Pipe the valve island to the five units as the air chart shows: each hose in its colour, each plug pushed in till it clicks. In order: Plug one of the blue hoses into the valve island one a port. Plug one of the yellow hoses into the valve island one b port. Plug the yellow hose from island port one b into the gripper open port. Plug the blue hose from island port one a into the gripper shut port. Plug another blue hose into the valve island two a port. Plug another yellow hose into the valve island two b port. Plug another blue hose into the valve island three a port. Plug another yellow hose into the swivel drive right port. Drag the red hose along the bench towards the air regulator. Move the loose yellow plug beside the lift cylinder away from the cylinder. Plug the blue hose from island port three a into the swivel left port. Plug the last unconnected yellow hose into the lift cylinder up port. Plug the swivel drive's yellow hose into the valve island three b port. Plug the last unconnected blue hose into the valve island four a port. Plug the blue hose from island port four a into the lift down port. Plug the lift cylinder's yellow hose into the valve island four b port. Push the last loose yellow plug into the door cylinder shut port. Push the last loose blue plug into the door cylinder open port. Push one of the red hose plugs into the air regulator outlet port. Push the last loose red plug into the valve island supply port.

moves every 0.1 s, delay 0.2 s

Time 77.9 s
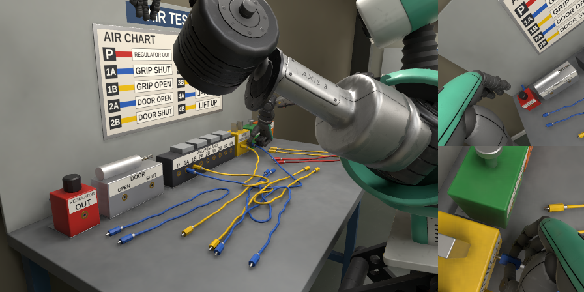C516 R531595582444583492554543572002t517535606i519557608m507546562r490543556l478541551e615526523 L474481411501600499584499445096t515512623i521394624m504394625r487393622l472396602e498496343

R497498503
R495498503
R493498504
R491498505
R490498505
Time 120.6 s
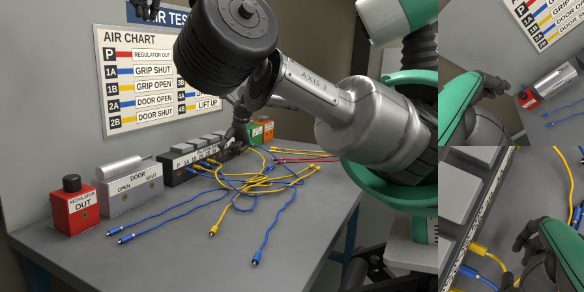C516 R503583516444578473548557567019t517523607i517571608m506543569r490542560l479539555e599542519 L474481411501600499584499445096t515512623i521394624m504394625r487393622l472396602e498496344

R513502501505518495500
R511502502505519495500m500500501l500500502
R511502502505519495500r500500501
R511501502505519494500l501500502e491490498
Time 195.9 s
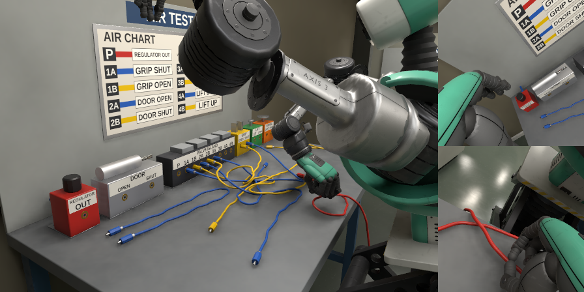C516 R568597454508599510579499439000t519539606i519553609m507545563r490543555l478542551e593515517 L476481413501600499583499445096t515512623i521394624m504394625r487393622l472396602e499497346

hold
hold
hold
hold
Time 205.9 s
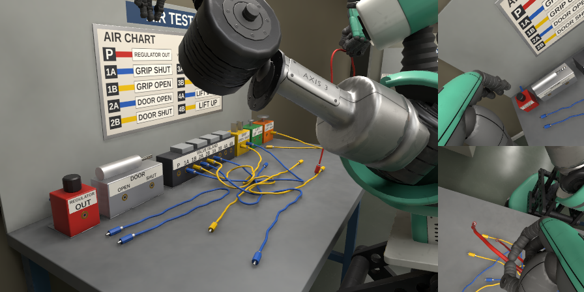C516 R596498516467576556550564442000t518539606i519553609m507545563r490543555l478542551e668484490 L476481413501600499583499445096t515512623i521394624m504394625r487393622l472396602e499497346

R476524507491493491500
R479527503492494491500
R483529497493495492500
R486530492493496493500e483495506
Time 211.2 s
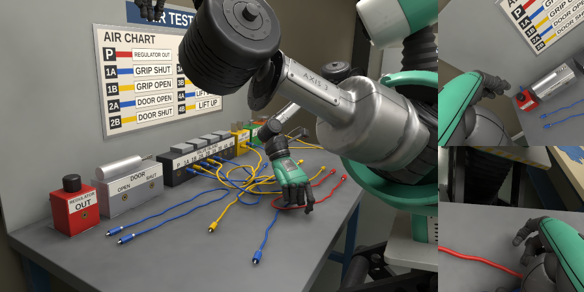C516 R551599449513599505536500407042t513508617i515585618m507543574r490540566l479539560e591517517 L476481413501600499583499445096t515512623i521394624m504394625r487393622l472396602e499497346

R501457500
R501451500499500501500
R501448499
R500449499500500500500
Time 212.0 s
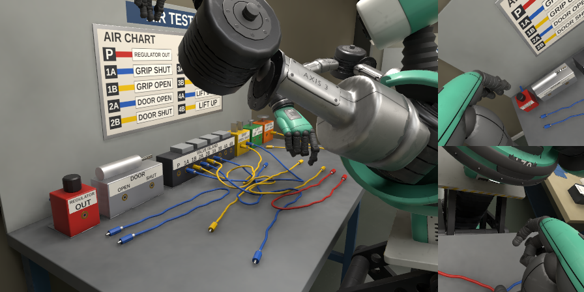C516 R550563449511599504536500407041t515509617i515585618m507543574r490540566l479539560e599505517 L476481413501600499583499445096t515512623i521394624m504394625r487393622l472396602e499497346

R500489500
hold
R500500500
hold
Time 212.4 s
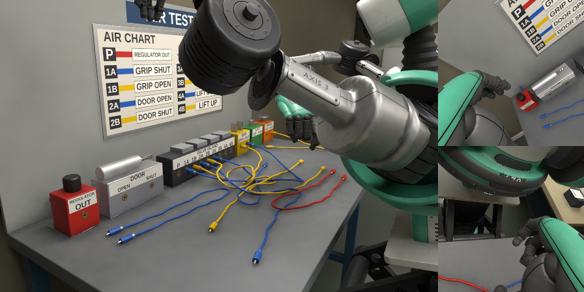C516 R550555449511599504536500407041t515509617i515585618m507543574r490540566l479539560e601501516 L476481413501600499583499445096t515512623i521394624m504394625r487393622l472396602e499497346

hold
hold
hold
R501500500
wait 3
R500500500
R498501502501500501500
R495503506502502503500
R492505512504504504500
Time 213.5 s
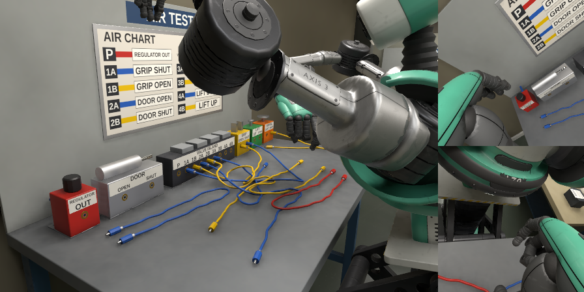C516 R551555449511599504536500407041t515509617i515585618m507543574r490540566l479539560e601501516 L476481413501600499583499445096t515512623i521394624m504394625r487393622l472396602e499497346

R490508518505505506500
R487509524507506508500e511494501
R484510531509507509500e514492501
R482510538511509511500e516492501
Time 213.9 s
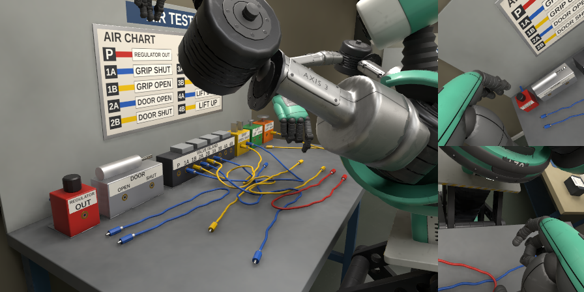C516 R547558454506599509531506405041t515509617i515585618m507543574r490540566l479539560e603501516 L476481413501600499583499445096t515512623i521394624m504394625r487393622l472396602e499497346

R481510545512510513500e519494502
R481508553514510514500e522492501
R482507561515510515500e524493501
R484504569517510517500e527494501
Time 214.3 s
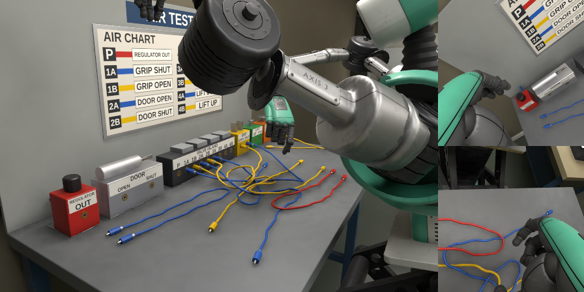C516 R538562473491596525515526405041t515509617i515585618m507543574r490540566l479539560e609498517 L476481413501600499583499445096t515512623i521394624m504394625r487393622l472396602e499496346

R486499575519510518500e530495501
R491496580520509518500e531496500
R496493585522509518500e533498499
R502489588523508517500e534501499
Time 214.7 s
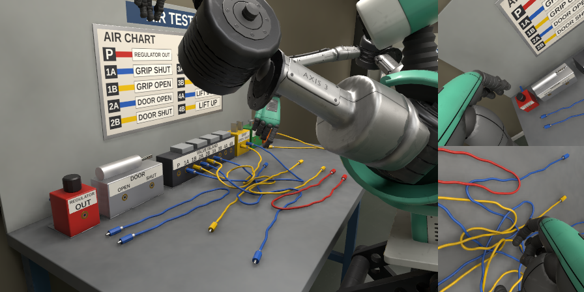C516 R531563503476583549493549413041t515509617i515585618m507543574r490540566l479539560e620496517 L476481413501600499583499445096t515512623i521394624m504394625r487393622l472396602e499497346

R509486588524506517500e535505499
R515484586524505516500e536508499
R520485581525503515500e536511498
R524487575525501513500e534515498
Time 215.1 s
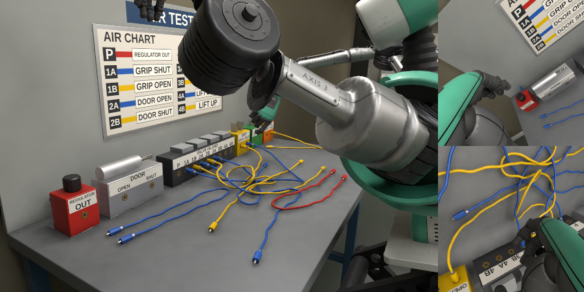C516 R532558540464556575471569434041t515509617i515585618m507543574r490540566l479539560e634496517 L476481413501600499583499445096t515512623i521394624m504394625r487393622l472396602e499497346

R526490567525499511500e533519498
R525494558525496509500e531522498
R522500547524493507500e528525498
R517505534524490506500e523530499
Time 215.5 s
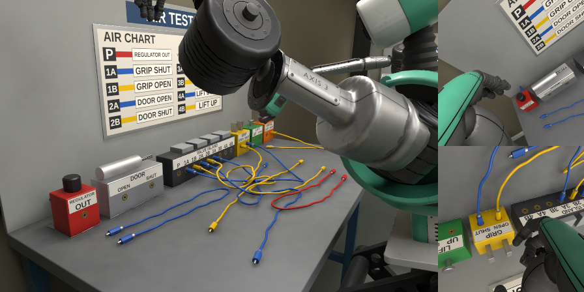C516 R542552570457521588457581460041t515509617i515585618m507543574r490540566l479539560e648502517 L476481413501600499583499445096t515512623i521394624m504394625r487393622l472396602e499497346

R510509521524487504500e520532499
R500510508524483503500e515534500
R491506496525480501500e511531500
R484499485526477500500
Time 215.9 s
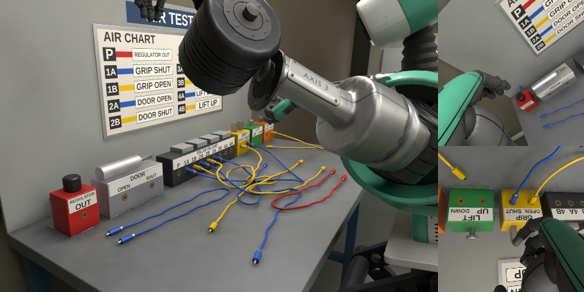C516 R547553582443489581456588481041t515509617i515585618m507543574r490540566l479539560e658513516 L476481413501600499583499445096t515512623i521394624m504394625r487393622l472396602e499497346

R481492477528475498500
R481487471530474496500
R483485468531474495500
R487486467531474493500
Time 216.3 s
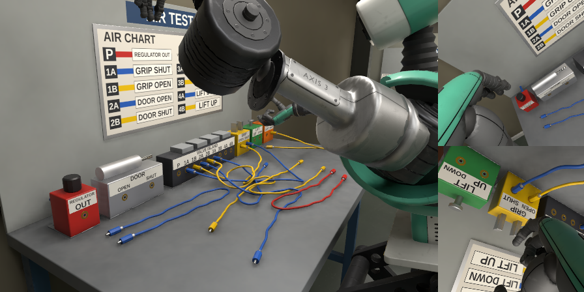C516 R540551574420465549460592500041t515509617i515585618m507543574r490540566l479539560e661523516 L476481413501600499583499445096t515512623i521394624m504394625r487393622l472396602e499497346

R492491467531475490500e503502499
R498498469531477488500e506501497
R502504473531478486500e506501497
R508512479530480483500e505498497
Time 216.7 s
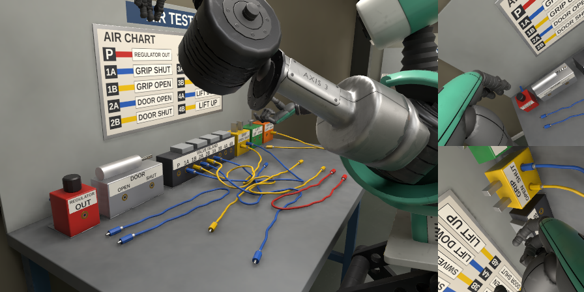C516 R535547561407462506465591523041t515509617i515585618m507543574r490540566l479539560e662524515 L476481413501600499583499445096t515512623i521394624m504394625r487393622l472396602e499497346

R512516486529482481500e504500498
R515521492527484480500e505500497
R519523498526487480500e504501498
R523525505525490479500e505500497
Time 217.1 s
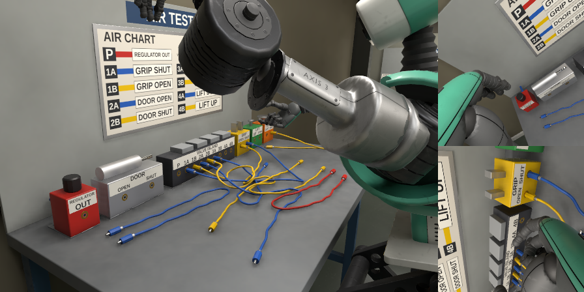C516 R538553550407496464475580555041t515509617i515585618m507543574r490540566l479539560e664524514 L476481413501600499583499445096t515512623i521394624m504394625r487393622l472396602e499496346

R525522511524492479500e505500497
R527523515522494478500e502502499
R528519520521496479500e503502498
R528515523520498479500e504502498
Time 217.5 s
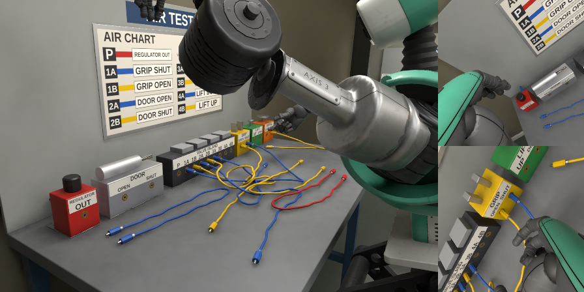C516 R549565552417536457488563577041t515509617i515585618m507543574r490540566l479539560e666524513 L476481413501600499583499445096t515512623i521394624m504394625r487393622l472396602e499496346

R529513525519499480500e504503498
R529508525518501482500e503502498
R529506525516502483500e502502499
R527503524515503484500e502503499
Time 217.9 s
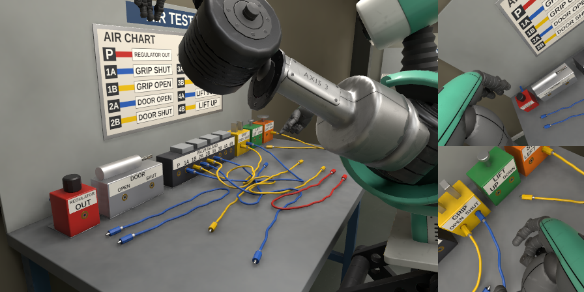C516 R561573562434569469500541591041t515509617i515585618m507543574r490540566l479539560e667525512 L476481413501600499583499445096t515512623i521394624m504394625r487393622l472396602e499496346

R525500523514503486500e502503499
R523499521512504487500e502503499
R521497519511504489500e501503500
R519497516509504490500
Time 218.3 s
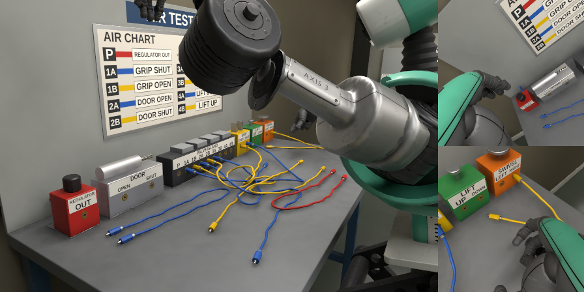C516 R574574573450586488510520597041t515509617i515585618m507543574r490540566l479539560e669526511 L476481413501600499583499445096t515512623i521394624m504394625r487393622l472396602e499497346

R516496514508503492500
R513496511507503493500
R510496509505502495500
R508497506504502497500
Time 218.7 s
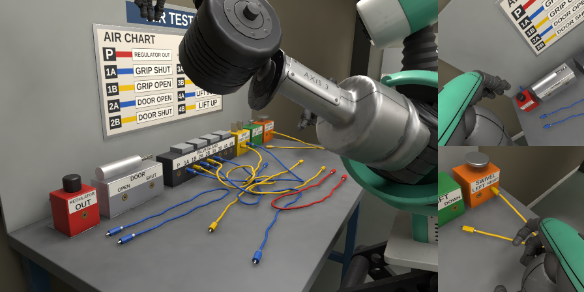C516 R581573580462592501517506598041t515509617i515585618m507543574r490540566l479539560e669527511 L476481413501600499583499445096t515512623i521394624m504394625r487393622l472396602e499496346

R505498503502501498500
R502499501
hold
hold
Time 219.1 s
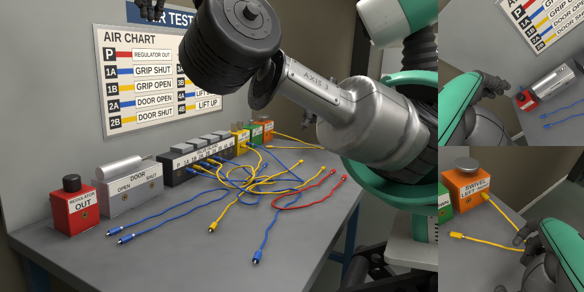C516 R584572582466594506519500598041t515509617i515585618m507543574r490540566l479539560e670527510 L476481413501600499583499445096t515512623i521394624m504394625r487393622l472396602e499496346

R494505504t500501498i500498497
R487511509t501507490i501493490
R477519514t501512490i501488491
R471524519t501511493i501489494
R467527521t501509497i501490498
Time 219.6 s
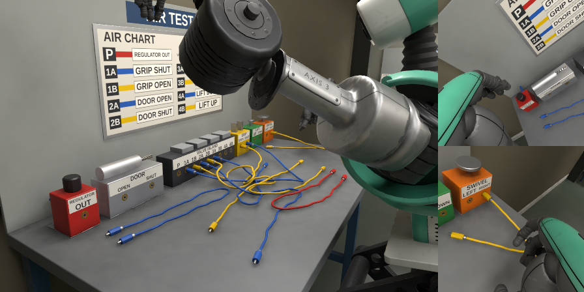C516 R582574584466594506519500598036t516511614i516582614m507543574r490540566l479539560e667527512 L476481413501600499583499445096t515512623i521394624m504394625r487393622l472396602e499496346

R467526521t501503499
R470523519i500496500
R475520516i500498500e469506511
R481515512t500501500
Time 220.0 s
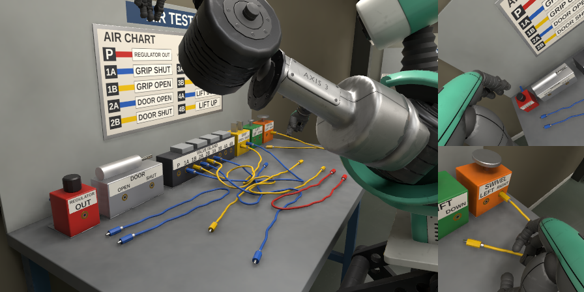C516 R570585592467594505519501598018t517523606i517569608m507543574r490540566l479539560e653532520 L476481413501600499583499445096t515512623i521394624m504394625r487393622l472396602e499496346

R487509509t500504500
R493506504t499501500i500499500
Rt500503499i501496499m500500499r500500499l500500499
Rt500501500i500499500m500501500r500500501l500499500
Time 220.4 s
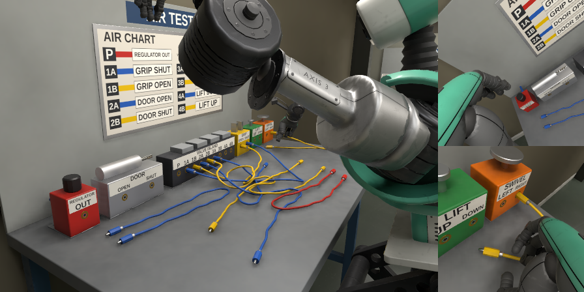C516 R561592598466594506519501598016t517524606i517567608m507543574r490540566l479539560e643534523 L476481413501600499583499445096t515512623i521394624m504394625r487393622l472396602e499496346

R501499500t500503499i500498499r499500500
Rt500501500i499502500r500500501l500500501
Ri500502500
R497503504501499500500
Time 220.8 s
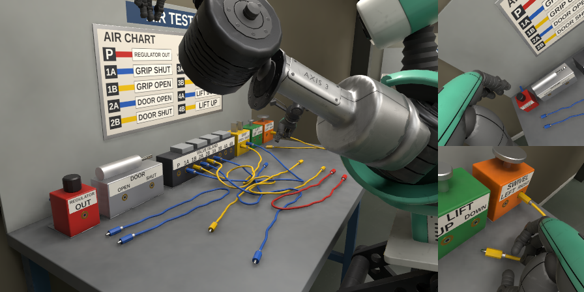C516 R560592598466594506519500598013t517527606i518565607m507544574r490540566l478539560e642534523 L476481413501600499583499445096t515512623i521394624m504394625r487393622l472396602e499496346

R493509510501496501500
R490516514500494501500
R489520515500494501500
R491520512501495501500
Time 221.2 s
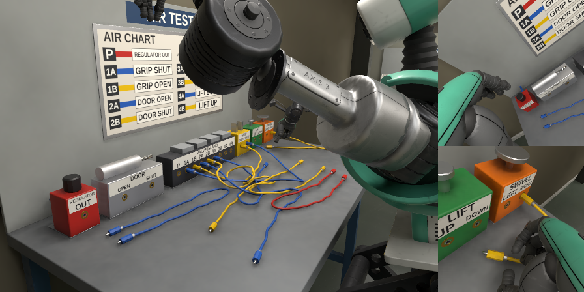C516 R559594600466594506516500599013t517527606i518567607m507544574r490540566l478539560e640535524 L476481413501600499583499445096t515512623i521394624m504394625r487393622l472396602e499496346

R496517506
R500512501
R501506499500500500500
hold
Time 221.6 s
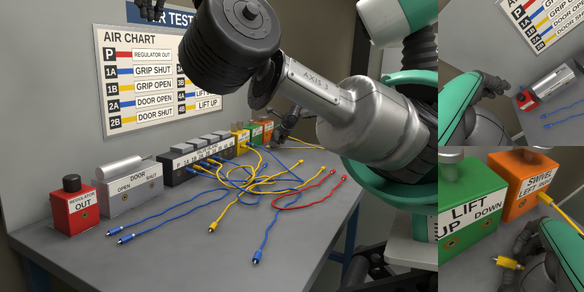C516 R556602605465593504510500600013t517527606i518567607m507544574r490540566l478539560e634538524 L476481413501600499583499445096t515512623i521394624m504394625r487393622l472396602e499496346

hold
Rt500500501
Rt500504501i500495501
R499499500500500501500
Rt500504500i500495500
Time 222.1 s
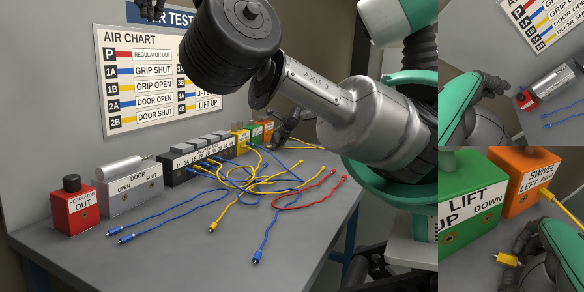C516 R556604605465593504510500600013t517527606i518567607m507544574r490540566l478539560e634538524 L476481413501600499583499445096t515512623i521394624m504394625r487393622l472396602e499496346

R500500501500500501500i501494500
Rt500502500i501494500
R501500500500500501500t500502500i500495500
Rt500500499i500498498l501500499
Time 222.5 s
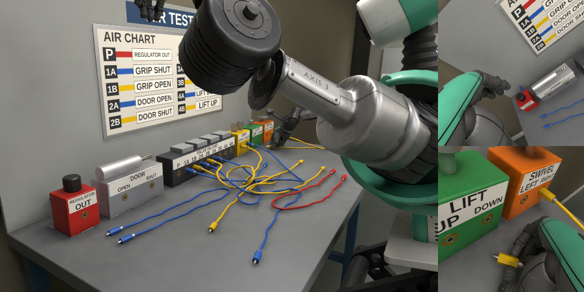C516 R556604605463593503509500600005t517532606i518560608m507544574r490540566l478539560e634538524 L476481413501600499583499445096t515512623i521394624m504394625r487393622l472396602e499496346

R500500499500500501500t501505497i501495496m500500498r500500498l501500498
R500498500t501509495i502491494m500500497r500500497l501500497
R500493500m500500497r500500497
R500487500t501504498i501495498m500500497r500500497l501500497
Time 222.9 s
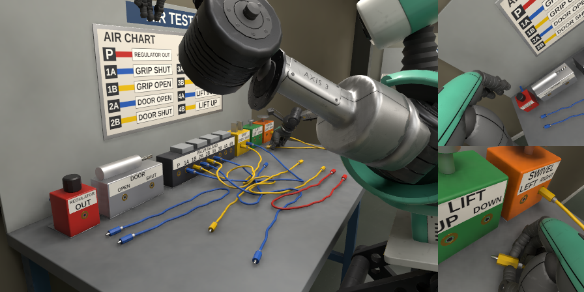C516 R556604605462593503509500600003t517533606i518557607m507544573r490540565l479539559e634538524 L476481413501600499583499445096t515512623i521394624m504394625r487393622l472396602e499496346

R500481499t500502499i500497499m500500497r500500497
R501479500m500500497r500500497l500500498
R501481500i501496498m500500497r500500497l500500498
R500487500m500500497r500500497l500500498
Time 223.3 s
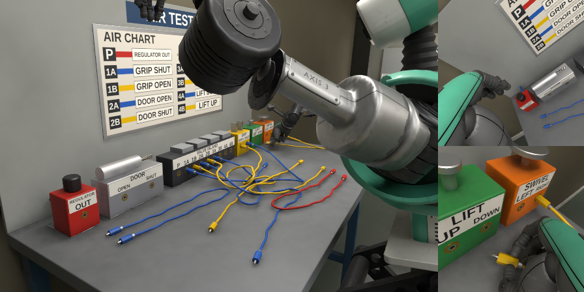C516 R556599605462593504509500600002t518534606i518558608m507544570r490540562l479539556e636537524 L476481413501600499583499445096t515512623i521394624m504394625r487393622l472396602e499496346

hold
Rm500500497r500501498l500501498
hold
hold
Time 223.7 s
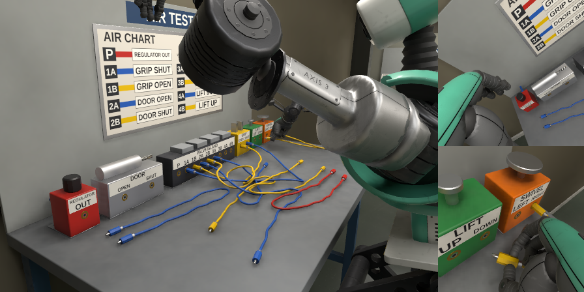C516 R556594605462593504509500600003t518534606i519558608m507544565r491540558l479540552e637536524 L476481413501600499583499445096t515512623i521394624m504394625r487393622l472396602e499496346

R508500492500498500500m500501498r499501499l500501499
R517500485500495500500
R526501479500493500500t500502498i501495497r499501499l500501499
R529501475500491500500t500503498i501494497r500502499
R531502473500491500500t500505497i501492496
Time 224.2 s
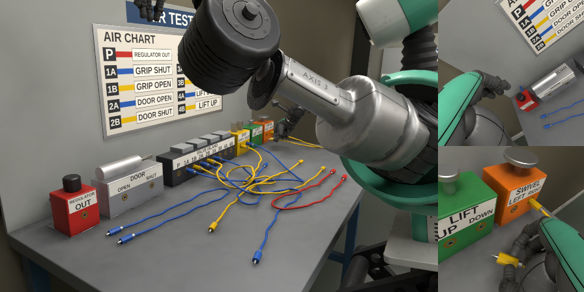C516 R560594601462593502505500600003t518534606i519558608m507545563r490541557l478541551e642535523 L476481413501600499583499445096t515512623i521394624m504394625r487393622l472396602e499496346

R531502473500491500500t500506497
R531502473500491500500t501507496i502491495
R530503474500490499500t501508495i502490494
R528508476499491499500
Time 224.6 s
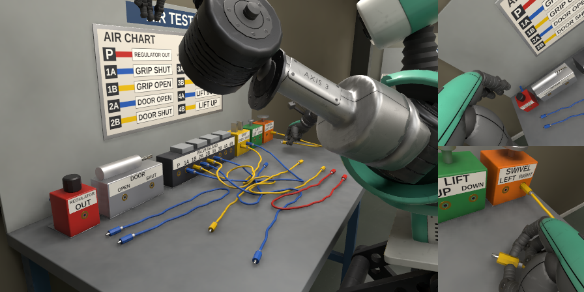C516 R573595590462593498493499600003t518534606i518558608m507545562r490543556l478541551e658531518 L476481413501600499583499445096t515512623i521394624m504394625r487393622l472396602e499496346

R524514479499493500500t501510495i502488494e522495485
R514519487499496500500t500508496i502489495
R505518495t500507497i500490496
R500512500499499500500t500504498i497494498
